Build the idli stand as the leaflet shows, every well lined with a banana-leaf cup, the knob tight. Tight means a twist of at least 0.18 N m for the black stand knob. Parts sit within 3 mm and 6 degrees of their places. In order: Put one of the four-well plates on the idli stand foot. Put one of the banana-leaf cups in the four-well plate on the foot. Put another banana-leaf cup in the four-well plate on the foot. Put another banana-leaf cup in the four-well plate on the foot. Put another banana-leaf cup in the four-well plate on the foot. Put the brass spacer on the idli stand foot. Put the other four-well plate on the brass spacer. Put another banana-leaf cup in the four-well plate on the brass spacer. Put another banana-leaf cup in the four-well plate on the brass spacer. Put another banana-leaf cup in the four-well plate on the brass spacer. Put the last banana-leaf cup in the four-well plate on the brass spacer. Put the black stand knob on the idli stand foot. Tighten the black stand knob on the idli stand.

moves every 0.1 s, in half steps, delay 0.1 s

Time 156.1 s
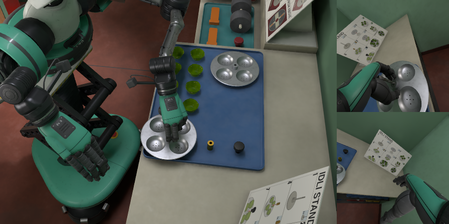C553 R450691365500600500585500447096t515488623i521606624m504606625r487607622l472604602e355684381 L498758428501600498471502596033t515477624i524429625m506429625r490459561l478461555e503716536

L512466507t500506500i500494500m500494500l500500502
L535470519t500512500i500489500m500489500
L557480535500498500500t500514500i500486500m500486500l500500502
L575490549502496501500r500500501
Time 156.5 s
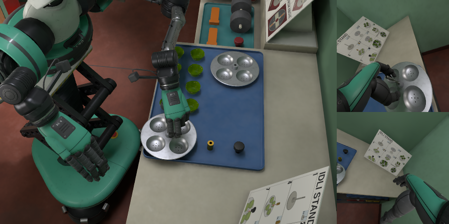C553 R450691365500600500585500447096t515488623i521606624m504606625r487607622l472604602e355684381 L503752431501600498471502596050t514485624i524421625m506420625r490460565l478461558e504714540

L572496567502496501500l501500501e504490564
L554500583502496501500e499490580
L531502591
L512508592502498501500
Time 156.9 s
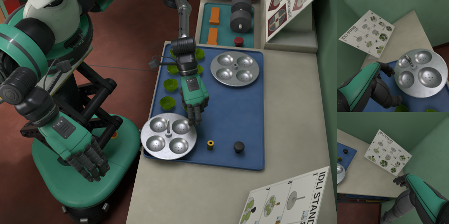C553 R450691365500600500585500447096t515488623i521606624m504606625r487607622l472604602e355684381 L516751446500600499468501595064t514492624i524414625m506413625r490460566l479461559e504712556

L502518574
L499532545502498501500
L498530521
hold
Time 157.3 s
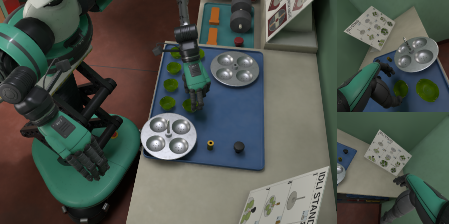C553 R450691365500600500585500447096t515488623i521606624m504606625r487607622l472604602e355684381 L517755460500600500467501594064t514492624i524414625m506413625r490460566l479461559e501713567

hold
hold
hold
L500514500
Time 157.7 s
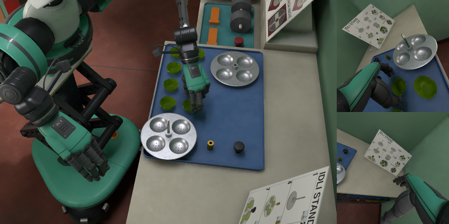C553 R450691365500600500585500447096t515488623i521606624m504606625r487607622l472604602e355683381 L517757460500600500467500594064t514492624i524414625m506413625r490460566l479461559e501714567

L499526502
L499528502
L500520500t501495500i500504500m500503500
L500512500t501493500i500506500m500505500
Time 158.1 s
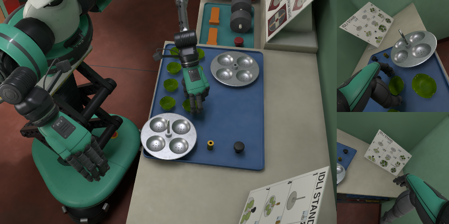C553 R450691365500600500585500447096t515488623i521606624m504606625r487607622l472604602e355683381 L517762461500600500467500594063t515492624i524414625m506413625r490460566l479461559e500715568

L500506500i500506500
Lt500495500i500506500m500505500
Lt500501500m500505500
Lt500500501i500500501m500501500
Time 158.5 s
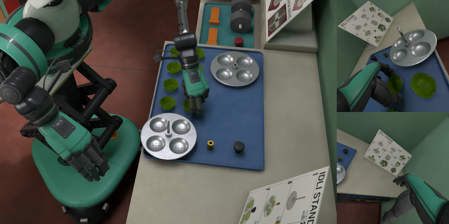C553 R450691365500600500585500447096t515488623i521606624m504606625r487607622l472604602e355683381 L517763461500600500467500594051t515486624i524421625m506420625r490460566l479461559e500716568

Lt500499500i500499500r500500499
L500496500t500497500i499500500l500500499
L501482498i500501500r500500498
L502466496
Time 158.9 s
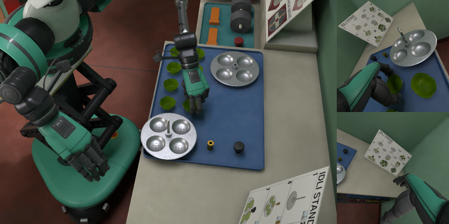C553 R450691365500600500585500447096t515488623i521606624m504606625r487607622l472604602e355683381 L517762460500600500467500594051t515486624i523420625m506420625r490460566l479461559e500716567

L502452484500504500500e511478483
L505446467500510500500
L512456440500518500500
L514472419500522500500
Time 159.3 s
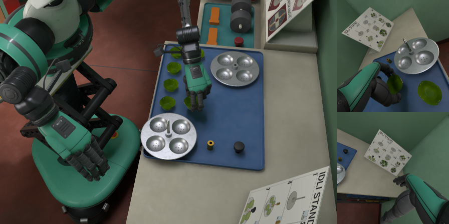C553 R450691365500600500585500447096t515488623i521606624m504606625r487607622l472604602e355684381 L518752455500600500472500596051t515486624i524421626m506420625r490460564l479461558e502712564

L508488408500522500500
L495496407500522500500
L474498411498524499500
L457498417498524499500e494496422
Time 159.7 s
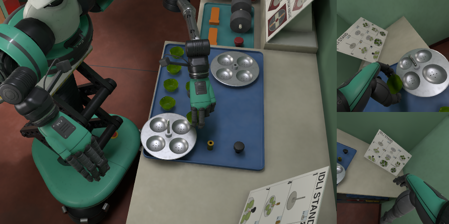C553 R450691365500600500585500447096t515488623i521606624m504606625r487607622l472604602e355683381 L517750433499600501491499600051t515486624i524421626m506420625r490460564l479461558e504712539

L449502429498522499500e491494433
L451506441498518499500
L461512458498512499500
L473518471498508499500
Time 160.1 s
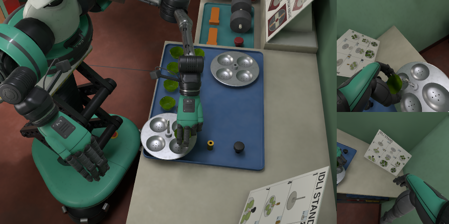C553 R450691365500600500585500447096t515488623i521606624m504606625r487607622l472604602e355683381 L508751421499600500504500600051t515486624i524421626m506420625r490460564l479461558e503711528

L486512486
hold
hold
hold
L501510503
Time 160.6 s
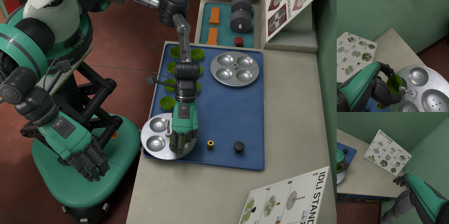C553 R450691365500600500585500447096t515488623i521606624m504606625r487607622l472604602e355683381 L506753418500600500507500600051t515486624i524421626m506420625r490460564l479461558e501713525

L505522504
L505522504
L501518503
L499510502t500499500
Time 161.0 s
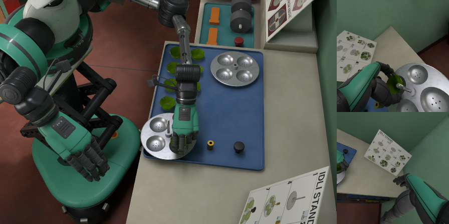C553 R450691365500600500585500447096t515488623i521606624m504606625r487607622l472604602e355684381 L506757418500600500507500600051t515486624i524421626m506420625r490460564l479461558e501715526

L500504500t500501500i500499500m500499500
Lt500502500i500498500m500498500
Lt500503500i500497500m500497500
Lt500504500i500496500m500496500
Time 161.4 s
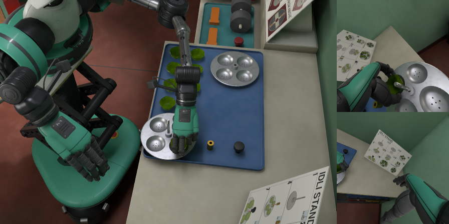C553 R450691365500600500585500447096t515488623i521606624m504606625r487607622l472604602e355684381 L506758418500600500507500600053t515487624i524419626m506418625r490460564l479461558e501715526

Lt500505500i500496500r500500501l500500501
hold
Lr500500501
L499496502
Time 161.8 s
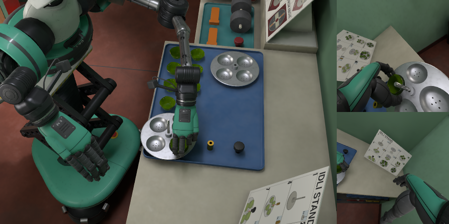C553 R450691365500600500585500447096t515488623i521606624m504606625r487607622l472604602e355684381 L506758418500600500507500600062t515492624i524415626m506415625r490460565l479461559e501715526

L499482502
L500466504t500501500i500499500m500499500
L504458521500494500500
L509462545502488501500
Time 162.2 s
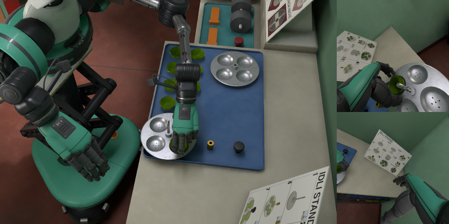C553 R450691365500600500585500447096t515488623i521606624m504606625r487607622l472604602e355683381 L506753419500600499506501600063t515492624i524414626m506414625r490460566l479461559e502713528

L516474570500486500500
L520486586500484500500e513492588
L520496597502482501500e508492596
L515498599502482501500
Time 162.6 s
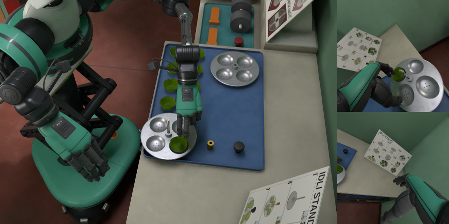C553 R450691365500600500585500447096t515488623i521606624m504606625r487607622l472604602e355684381 L509748433500600499496501600064t515493624i524414626m506414625r490460566l479461559e504712540

L506500600502480501500
L497502601502480501500
L485502598502482501500
L474502598501482503500
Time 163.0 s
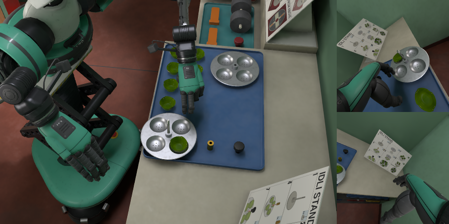C553 R450691365500600500585500447096t515488623i521606624m504606625r487607622l472604602e355684380 L511748457501600499480501598064t515493624i524414626m506414625r490460566l479461559e501711567

L467504595501482503500
L462508590502482501500
L464520580502482501500
L470532566502486501500
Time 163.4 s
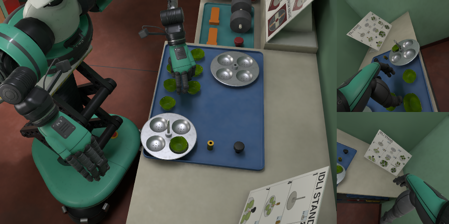C553 R450691365500600500585500447096t515488623i521606624m504606625r487607622l472604602e355684381 L504749475501600499468501595064t515493624i524414626m506414625r490460566l479461559e495709583

L480538542501492503500
L491536522
L497522507502500501500
hold
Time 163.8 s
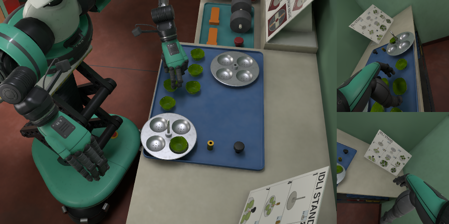C553 R450691365500600500585500447096t515488623i521606624m504606625r487607622l472604602e355683381 L500756485500600499461501592064t515493624i524414626m506414625r490460566l479461559e488708593

hold
L500500500
L499512497
L500522494e505502493
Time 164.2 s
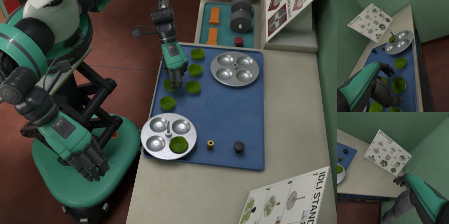C553 R450691365500600500585500447096t515488623i521606624m504606625r487607622l472604602e355683381 L500757485500600500461500592064t515493624i524414626m506414625r490460566l479461559e488709592

L500524494
L501520498t500496500i500502500m500503500
L499514502t500494500i500507500m500505500
Li500504500
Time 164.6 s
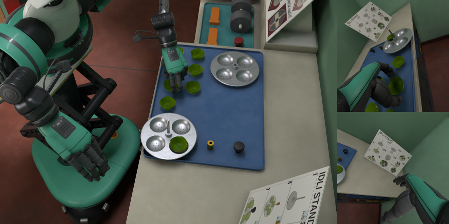C553 R450691365500600500585500447096t515488623i521606624m504606625r487607622l472604602e355683381 L500762484500600500462500592060t515491624i524415626m506416625r490460566l479461559e489710592

L500502500t500495500i500505500m500505500
Lt500496500i500504500m500505500
L500500500t500499500i500501500m501500500
hold
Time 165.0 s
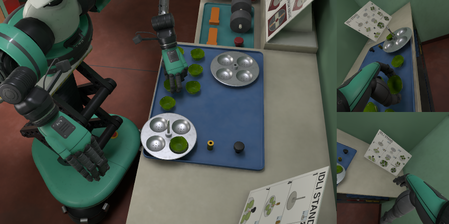C553 R450691365500600500585500447096t515488623i521606624m504606625r487607622l472604602e355683381 L500763484500600500461500592049t515486624i524422626m506422625r490460566l479461559e489710591

L500496500t500499500i500501500m500501500r500500499l500500499
L500482500m500502500
L496462498
L493442491500502500500t500498500
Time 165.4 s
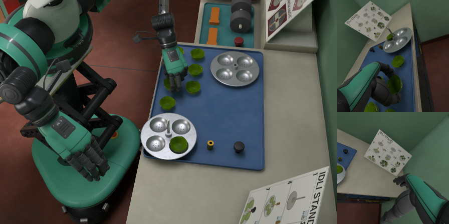C553 R450691365500600500585500447096t515488623i521606624m504606625r487607622l472604602e355683381 L500760484500600500461500592049t515486624i524422626m506421625r490460565l478461558e489709591

L488432478500504500500
L474436454500508500500r500499499
L460448434500512500500
L454468418500514500500e549506408
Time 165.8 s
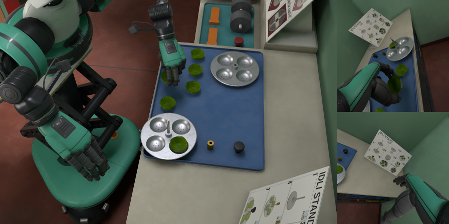C553 R450691365500600500585500447096t515488623i521606624m504606625r487607622l472604602e355683381 L496747477500600500465500594049t515486624i524422626m507421625r490460564l478461558e496709582

L453488411500514500500e545508397
L459496407500514500500e536510394
L468498404500514500500
L481498401500514500500
